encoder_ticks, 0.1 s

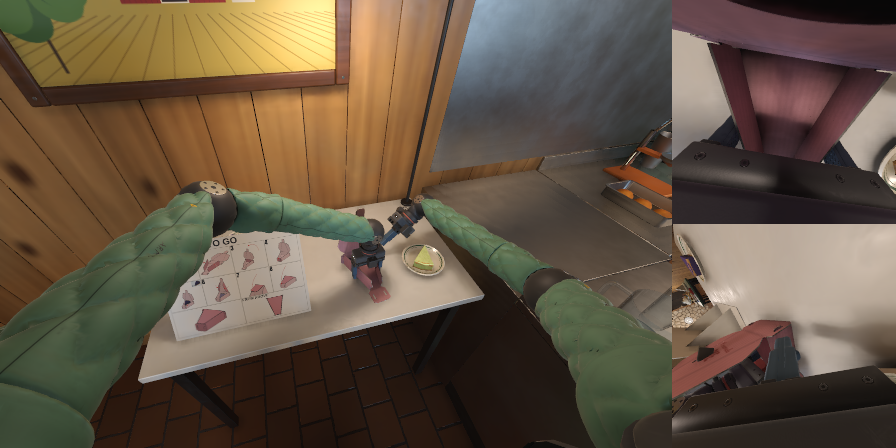R joints 45 38 -50 62 106 -85 -1, 851 -312 61, -21 74 -64, 4 -65 -76, 0. L joints 79 -2 -119 70 89 -59 85, 752 -223 12, -1 0 -100, 17 -99 0, 86. Torso joints 905. Base. Camera 152 -18 821, 73 -11 -67, -15 -99 0
2558,2479,1479,2752,3256,1082,2042,0,2946,2020,693,2840,3058,1375,3016,86,905,0,0,2048

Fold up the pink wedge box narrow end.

2470,2569,1510,2929,3216,1245,2045,0,2957,2020,683,2846,3067,1381,3018,77,905,0,0,2048
